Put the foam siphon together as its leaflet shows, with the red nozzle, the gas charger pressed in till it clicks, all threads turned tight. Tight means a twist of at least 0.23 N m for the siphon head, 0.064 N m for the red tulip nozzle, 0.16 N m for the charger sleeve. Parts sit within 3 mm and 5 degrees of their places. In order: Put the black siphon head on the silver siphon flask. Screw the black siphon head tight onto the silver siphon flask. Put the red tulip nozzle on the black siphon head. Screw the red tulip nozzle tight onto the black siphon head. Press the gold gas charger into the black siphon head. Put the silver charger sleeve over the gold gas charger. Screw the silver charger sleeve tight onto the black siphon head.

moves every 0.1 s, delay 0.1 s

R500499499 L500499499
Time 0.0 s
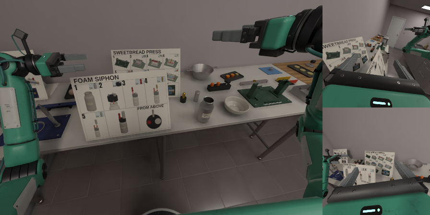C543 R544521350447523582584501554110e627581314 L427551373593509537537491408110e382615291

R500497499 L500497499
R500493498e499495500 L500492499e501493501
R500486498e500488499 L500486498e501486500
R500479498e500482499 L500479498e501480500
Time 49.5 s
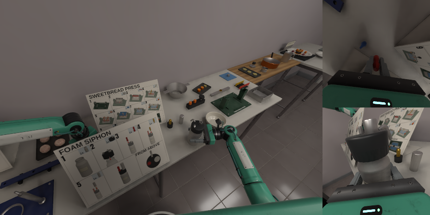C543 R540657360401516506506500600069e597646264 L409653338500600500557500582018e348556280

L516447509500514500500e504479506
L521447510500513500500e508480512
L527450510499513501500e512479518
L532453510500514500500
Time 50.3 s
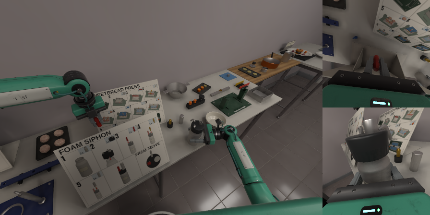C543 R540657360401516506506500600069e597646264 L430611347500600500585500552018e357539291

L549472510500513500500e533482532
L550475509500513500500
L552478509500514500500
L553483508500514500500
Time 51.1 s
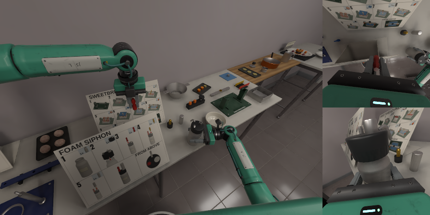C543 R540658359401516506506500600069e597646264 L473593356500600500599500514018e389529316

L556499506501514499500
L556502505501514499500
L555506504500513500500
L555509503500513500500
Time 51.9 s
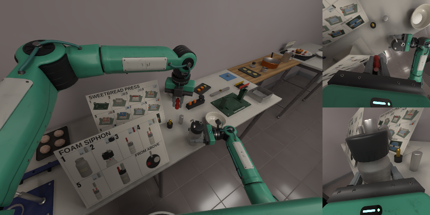C543 R540658359401516506506500600069e597646264 L521599360500600499597500474018e432535330

L541534495501514499500
L534539493501513499500
L523536492500511500500
L515528493500508500500
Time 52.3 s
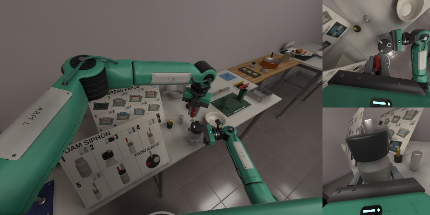C543 R539658359401516506506500600069e596646264 L539613358500600500589500455018e450544330

L506515496501504499500
L501505498
hold
hold
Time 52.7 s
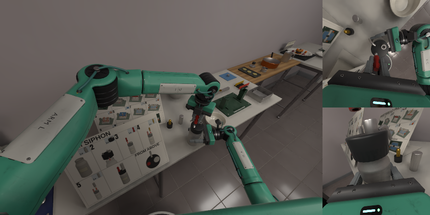C543 R539658359401516506506500600069e596646264 L543621357500600500586500448018e455549330

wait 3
L497499498
hold
hold
L499499499
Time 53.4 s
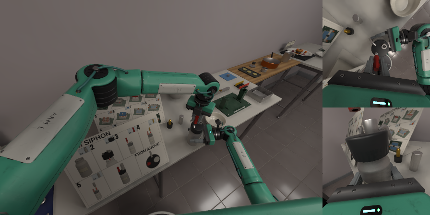C543 R540658359401516506506500600069e596646264 L543621357500600500586500448018e454549330

hold
L499499499500497500500
L499499499500481500500
L499499498500464500500
L499499498500456500500
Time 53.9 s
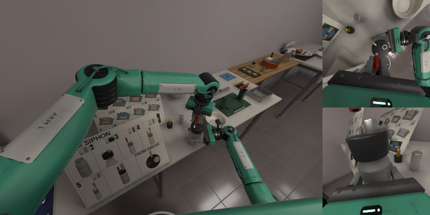C543 R540658359401516506506500600069e596646264 L543621357500600500591500458018e454549330

L499499499500455500500
L499499499500454500500
L499499499500454500500e503492498
L499498499501454500500
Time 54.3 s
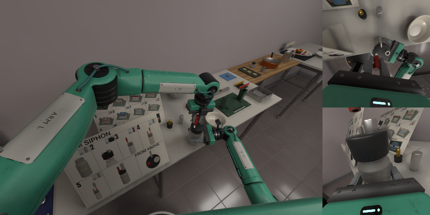C543 R540658359401516506506500600069e596646264 L543621357500600500597500522018e455547330

L499498499501456500500
L499499498500467499500
L499499498500480499500
L499499499500491500500
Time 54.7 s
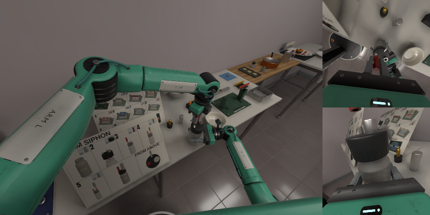C543 R539657359401516506506500600069e596646264 L543621357500600500567500574018e455544329

hold
L499499498500499500500
hold
hold
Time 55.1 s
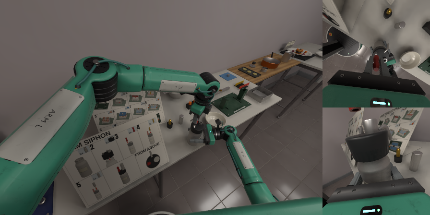C543 R540657359401516506506500600069e596646264 L543621357500600500561500579018e456543329

L499499499
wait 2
L499504498
L499509498
L499511498
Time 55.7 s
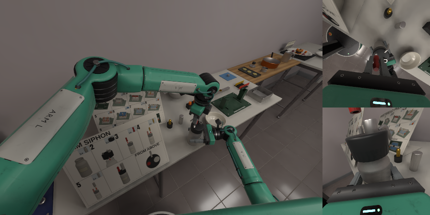C543 R540657359401516506506500600069e596646264 L543622356500600500561500579018e456544329

L499509499
L499508499
L499508499
L499508498
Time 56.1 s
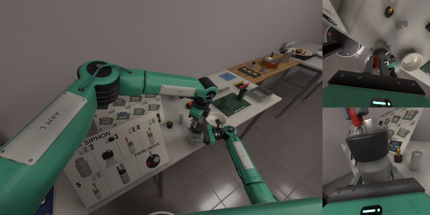C543 R540657359401516506506500600069e596646264 L543626356500600500561500579018e456546329

L499507498
L499504499
hold
hold
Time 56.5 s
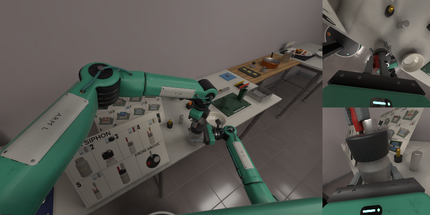C543 R540658360401516506506500600069e597646264 L543628357500600500561500580018e456548330

hold
L499504498500522500500
L499504498500544500500
L499504498500554500500
L499504498500555500500
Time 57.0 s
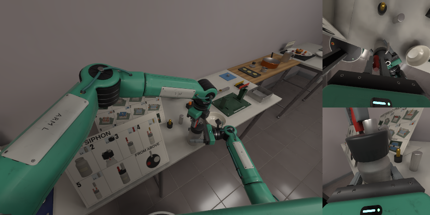C543 R540658360401516506506500600069e596646264 L543628357500600500581500558018e456549330

L499504498500555500500
L499504498500555500500
L499504498500554501500
L499504498500554501500
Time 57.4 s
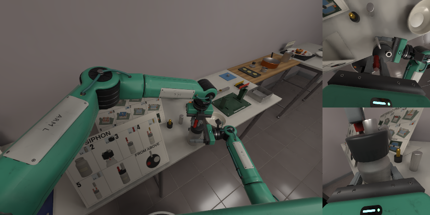C543 R540658360401516506506500600069e596646264 L543628357500600500599500483018e455551330

L499504498500555500500
L499504498500555500500
L499504498500554501500
L499504498500554501500
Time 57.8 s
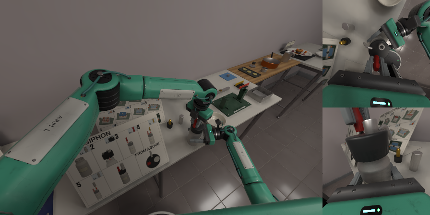C543 R540658360401516506506500600069e596646264 L543628357500600500557500418018e455553330

L499504498500555500500
L499504498500555500500
L499504498500554501500
L499504498500554500500
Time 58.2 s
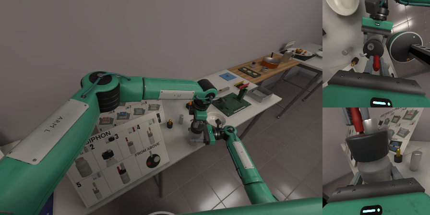C543 R540658360401516506506500600069e596646264 L543628357500600500482500402018e455554330

L499504499500554500500
L499504499500555500500
L499504498500555500500
L499504498501555500500
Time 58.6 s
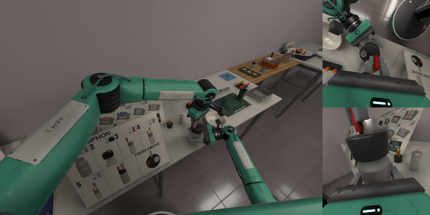C543 R540658360401516506506500600069e597646264 L543628357500600500418500443018e455556330

L499504499500555500500
L499504499500555500500
L499504499500555500500
L499504499501554500500
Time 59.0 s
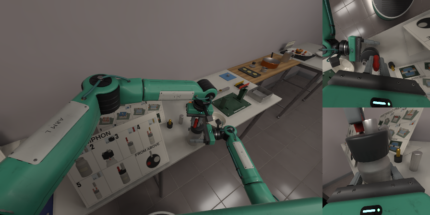C543 R540658360401516506506500600069e597646264 L543628357500600500402500519018e454557330

L499504499500554500500
L499503499500551500500
L499500499501533500500
L499497498501513500500
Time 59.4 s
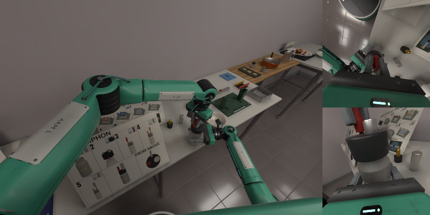C543 R540658360401516506506500600069e597646264 L543628357500600500442500582018e454557330

L499496499
hold
hold
hold
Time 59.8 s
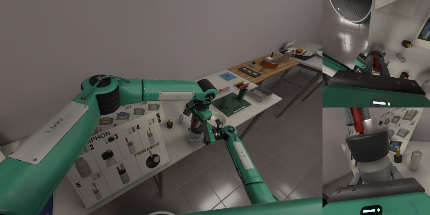C543 R539657359401515506506500600069e596646263 L543628356500600500452500588018e454557330

L499496498500500500512
hold
hold
hold
L499500499501488500500
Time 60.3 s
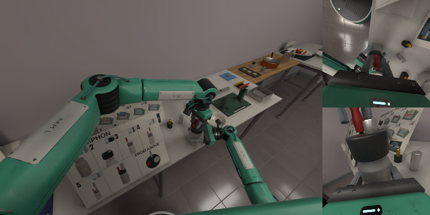C543 R540657359401516506506500600069e596646264 L543627356500600500452500588030e454557330

L499500499500467500500
L499499499500451500500
L499499499500446500500
L499499499501445499500
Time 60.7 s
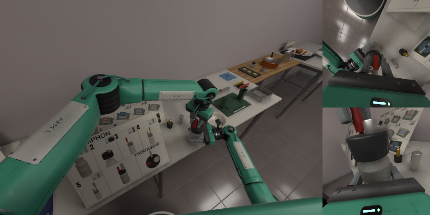C543 R540657359401516506506500600069e596646264 L543628356500600500421500561030e454556330

L499500499501444499500
L498500499500445500500e502495500
L499499498500445500500
L499499498500445499500
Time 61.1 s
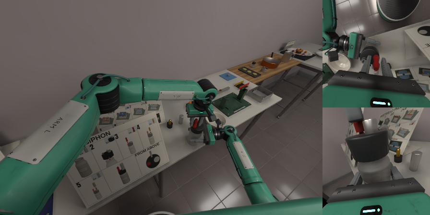C543 R540657359401516506506500600069e596646264 L543628356500600500401500484030e454555330

L499499498500445499500
L498499499500445500500
L499499499500445500500
L499499499501444500500
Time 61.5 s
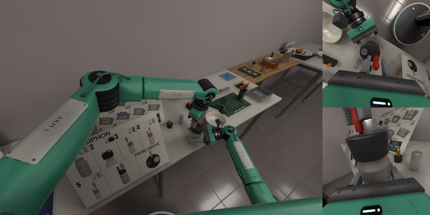C543 R540657359401516506506500600069e596646264 L543628356500600500443500418030e455554330

L499499499501445499500
L500499498500445499500
L499500498500445500500
L499500499500445500500
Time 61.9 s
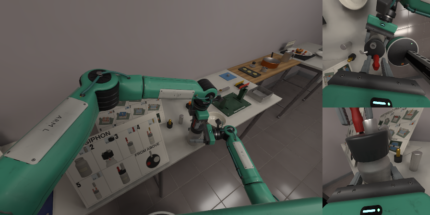C543 R540657359401516506506500600069e596646264 L543628356500600500520500402030e455553330

L499499499501445500500
L499499499501445500500
L499499498500445499500
L499499498500445499500
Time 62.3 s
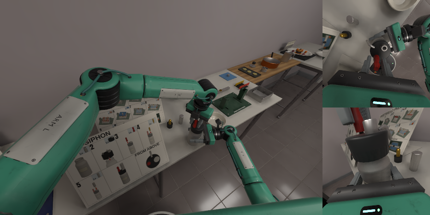C543 R540657359401516506506500600069e596646264 L543628356500600500585501447030e455551330

L499499499500445500500
L499499499500445500500
L499499499500445500500
L499499498500457500500
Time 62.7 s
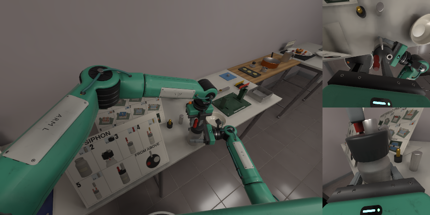C543 R540657359401516506506500600069e596646264 L543628356500600500597500525030e456550330

L499499498501478500500
hold
hold
L499499499500500500479
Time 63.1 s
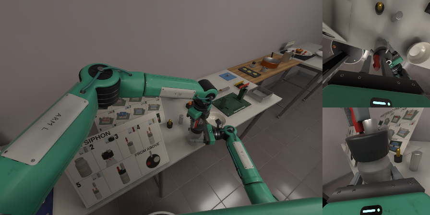C543 R540657359401516506506500600069e596646264 L543628356500600500580500560030e456548330

hold
hold
hold
L499499499500513500500
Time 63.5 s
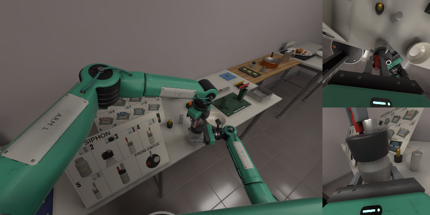C543 R540657359401516506506500600069e596646264 L543628356500600500580500560019e456548330

L499499499500534500500
L499499499500549500500
L499499499500554500500
L499499498500555500500
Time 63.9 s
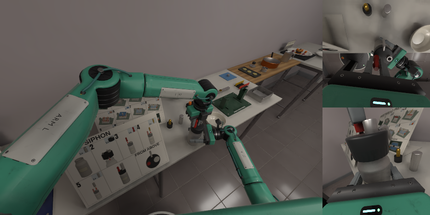C543 R540657359401515506506500600069e596646264 L543628356500600500597500522019e456550330

L499499498500555500500
L499499499500555500500
L499499499499555501500
L499499498500556501500
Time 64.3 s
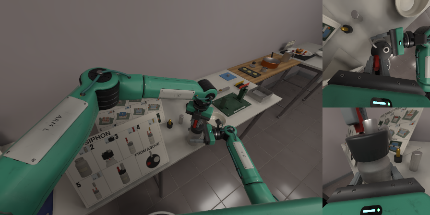C543 R540657359401515506506500600069e596646264 L543628356500600500584500445019e455552330

L499499498500556501500
L498499499500555501500
L498499499500555501500
L498499499500555501500
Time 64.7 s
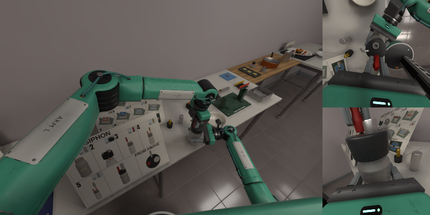C543 R540657359401515506506500600069e596646264 L543628356500600500518500402019e454554330

L499499499500556501500
L499499499500556501500
L499499498501555501500
L499499498501555501500
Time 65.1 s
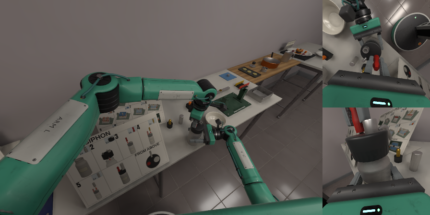C543 R540657359401515506506500600069e596646264 L543628356501600500441500419019e454555330

L499499499500555501500
L499499499500555501500
L498499499501555501500
L498499498501555500500
